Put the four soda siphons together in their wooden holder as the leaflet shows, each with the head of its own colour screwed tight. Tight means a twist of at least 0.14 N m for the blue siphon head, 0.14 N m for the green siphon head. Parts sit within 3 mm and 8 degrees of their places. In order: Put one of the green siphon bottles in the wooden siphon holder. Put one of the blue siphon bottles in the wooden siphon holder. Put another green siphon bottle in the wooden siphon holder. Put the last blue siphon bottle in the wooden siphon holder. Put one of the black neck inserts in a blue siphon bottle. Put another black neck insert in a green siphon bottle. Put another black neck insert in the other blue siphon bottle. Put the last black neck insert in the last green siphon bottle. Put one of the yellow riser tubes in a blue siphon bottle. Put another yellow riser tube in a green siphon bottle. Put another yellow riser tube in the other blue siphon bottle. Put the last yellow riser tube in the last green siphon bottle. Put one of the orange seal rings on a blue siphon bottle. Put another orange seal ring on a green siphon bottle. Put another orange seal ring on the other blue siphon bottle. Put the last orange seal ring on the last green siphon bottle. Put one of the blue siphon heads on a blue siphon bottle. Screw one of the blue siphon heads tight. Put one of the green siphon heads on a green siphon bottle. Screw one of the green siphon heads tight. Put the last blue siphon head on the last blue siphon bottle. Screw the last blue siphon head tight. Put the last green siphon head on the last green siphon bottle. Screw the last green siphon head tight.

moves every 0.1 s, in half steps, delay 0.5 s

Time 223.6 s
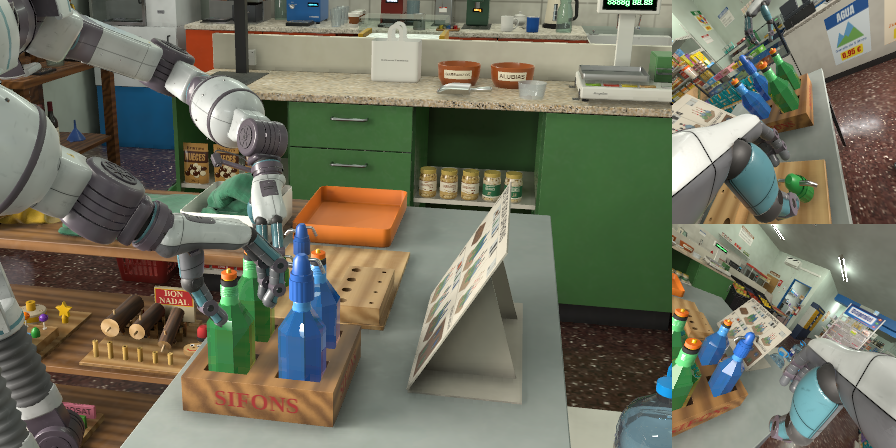C518 R467620529530595513587468538050t522523653i530593654m506593654e347516462 L461658669500600500472500596053t521479653i533405655m509405654e393578784

L500576500
L500562500
L500542500
L500520500498498499500
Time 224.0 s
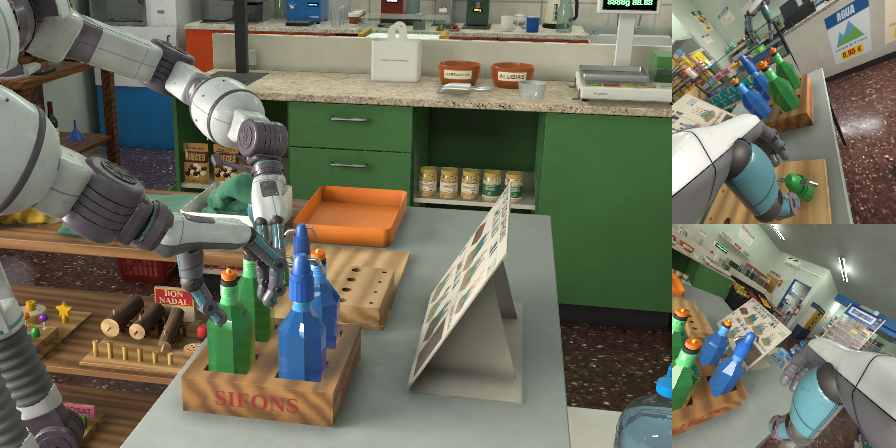C518 R467620529530595513587468538050t522523653i530593654m506593654e347516462 L462659669500600500472500596053t521479653i533405655m509405654e393579784

hold
hold
hold
Lt500498500i500502500m500501500
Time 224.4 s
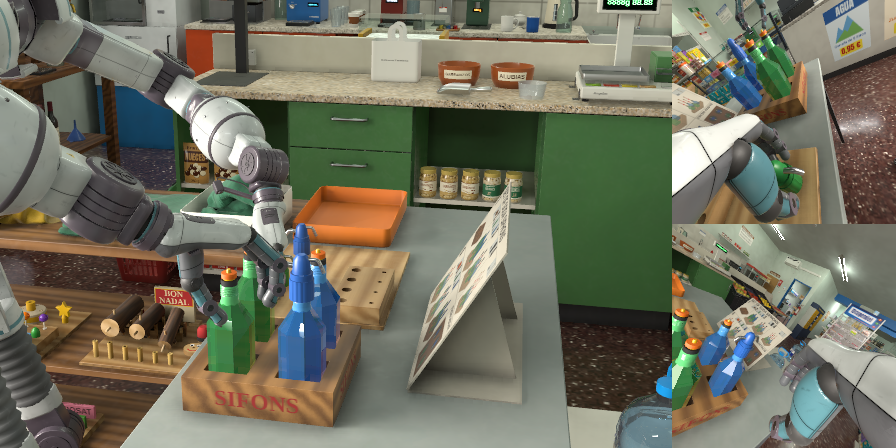C518 R467620529530595512587468538050t522523653i530593654m506593654e347516462 L461674669499600500472500596053t521479653i533405655m509405654e393585781

Lt500495500i500505500m500504500
Li500505500
Lt500496500i500505500m500504500
Lt500496500i500505500m500504500
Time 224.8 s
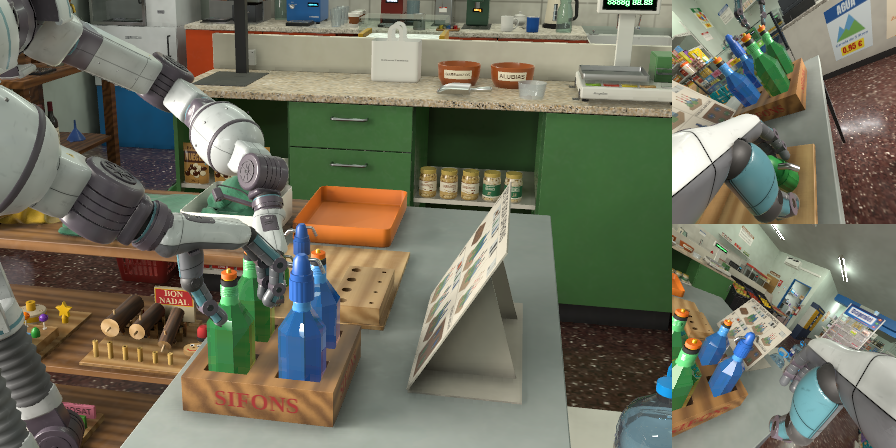C518 R467620529530595513587468538050t522523653i530593654m506593654e347516462 L461676669500600499471501596053t521479653i533405655m509405654e393586781

Li500505500m500504500
Lt500496500i500505500m500504500
Lt500496500i500505500m500504500
Lt499500500i500501500m500504500
Lt500501500m500504501
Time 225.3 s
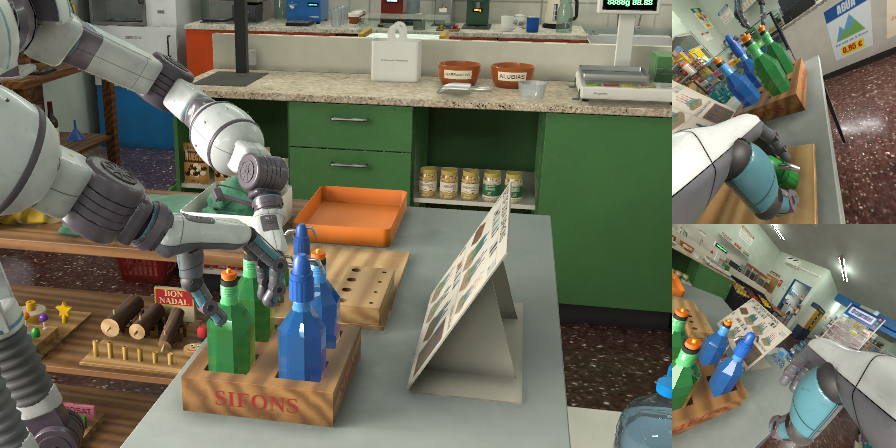C518 R467620529530595513587468538050t522523653i530593654m506593654e347516462 L461676669500600499471501596043t522474653i533411655m509410654e393586781

Lt500493499i500505499m500502500
Lt502479495i499511497m500506497
L500498500t502472492i498514496m500510495e504492500
L500482500t502474493
